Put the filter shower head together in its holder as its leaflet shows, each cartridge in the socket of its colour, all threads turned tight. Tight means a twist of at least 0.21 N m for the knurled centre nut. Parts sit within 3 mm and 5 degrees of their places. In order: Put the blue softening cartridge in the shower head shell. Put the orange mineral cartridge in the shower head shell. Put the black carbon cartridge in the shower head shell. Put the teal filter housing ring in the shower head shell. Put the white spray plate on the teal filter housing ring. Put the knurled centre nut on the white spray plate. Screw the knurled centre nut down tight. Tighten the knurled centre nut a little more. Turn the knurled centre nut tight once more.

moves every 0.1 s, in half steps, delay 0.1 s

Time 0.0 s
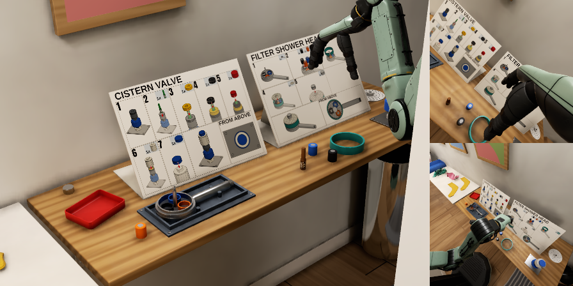C528 R578659664500600500427500569115t519487648i527625649m505626650r484626645e613663587

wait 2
Ri501500500m501500500r500488501
Ri502500500m502500500r500451492
Ri503500500m502500500r502430465
Rm502500500r503442438
Rr503474446
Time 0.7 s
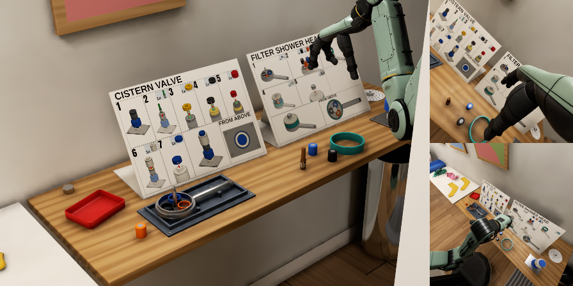C528 R578659664500600500427500569115t519487647i530625649m508626650r486549596e613663587

Rr501495471
hold
Ri500499500
R498510498502504502500t500504501i500494501m500496500r500500499
R492528499505510503500t500507501i500491501m500493500
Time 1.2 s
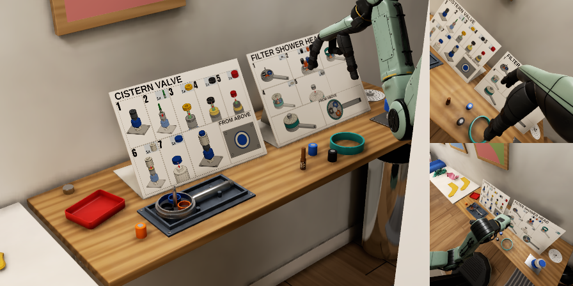C528 R577660664500600501428499570115t520488648i530622650m508625650r487548580e613663586

R485548497505514503500t500510501i500489500m500490500
R481564495507518505500t500510500i500490500m500490500
R479576494511522506500t500510500i500490500m500489500
R479586494512526508500t500510500i500490500m500489500
R478590492510526508500t500510500i500489500m500489500
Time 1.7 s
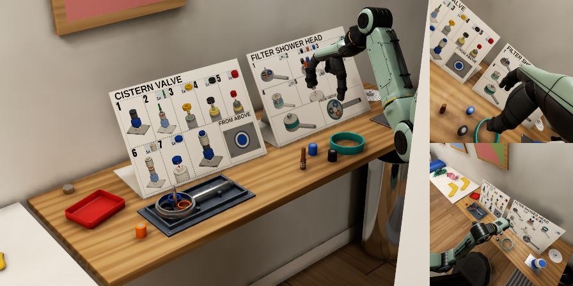C528 R572681663495599509445490583080t520506649i530603650m508606650r487548580e613671567

R480588491509524506500t500511500i500489500m500489500
R482582493509520504500t500511500i500490500m500489500
R485574495507514505500t500510500i500495500m500495500
R489564496505510503500t500503500i500497500m500495500
R493554497502508502500t500502500m500496500
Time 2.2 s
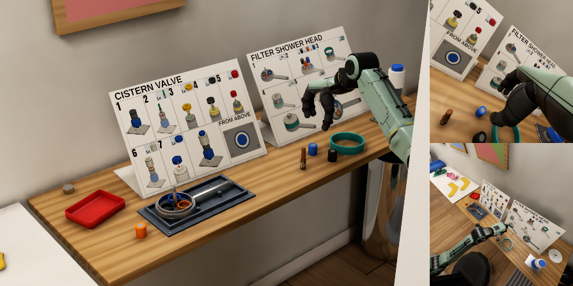C528 R568700662493599515458484589056t520519649i530592650m508595650r487548580e616674551

R497542496502504502500i500498500m500498500
R500532498t500509499i500495499m500496499r500500498
R500520498t500502500i501500500m500499500r500500501
R500508500r500500501
Rm500501500r500500501
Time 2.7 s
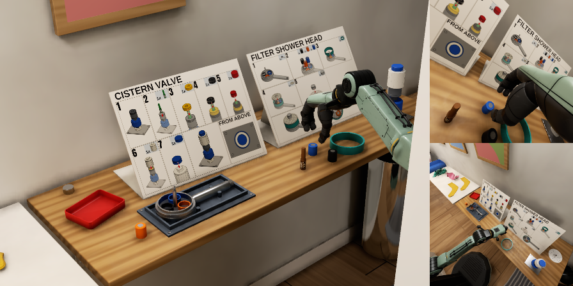C528 R567708662493599516460483590050t520522649i531590650m508591650r487548580e617674548

Ri500501500m500501500
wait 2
R496508499t500503500i500497500m500498500
R494518499t500505500i500495500m500495500
R494526499t500505500i500495500
R493530497t500505500i500495500m500495500
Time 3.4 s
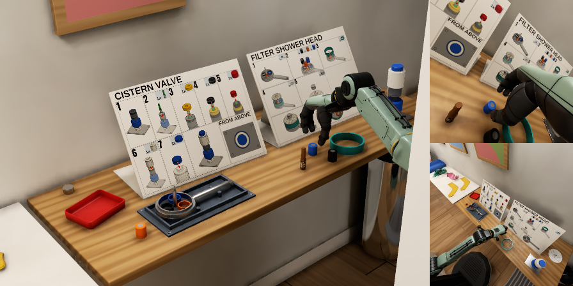C528 R566710662493598516460483590045t520524649i531588650m508588650r487548580e617674548

R495530497t500504500i500495500m500495500
R498526498t500504500i500495500m500495500
R498516500t500504500i500495500m500495500
R500510500t500504500i500495500m500495500
Rt500505500i500495500m500495500
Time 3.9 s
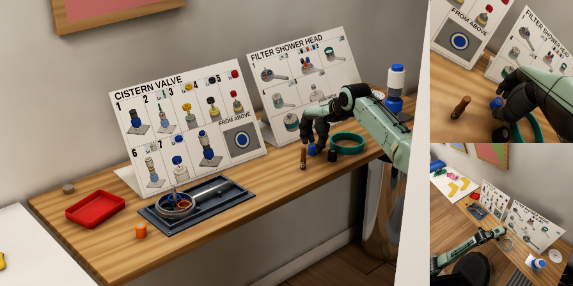C528 R565717661493598516460483590030t520531649i531579650m508580650r487548580e617674547

R500502500t500505500i500495500m500495500
Rt499505500i500494500m500495500
Rt499502500i500494500m500495500
Ri499498500m501500500
Rt501510497i499496498m500498498r500500498
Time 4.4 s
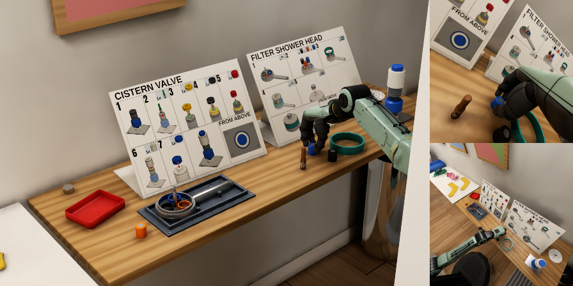C528 R565717661493598516460483590021t519534649i531573651m508574650r487548580e617674547

Rt502518495i498494497m500494497r500500496
Rt503522493i498490496m499491496
R500496500t503520494r500500496
R500478500i499489497m499491497r500500497
R498456498m500491497r500500497
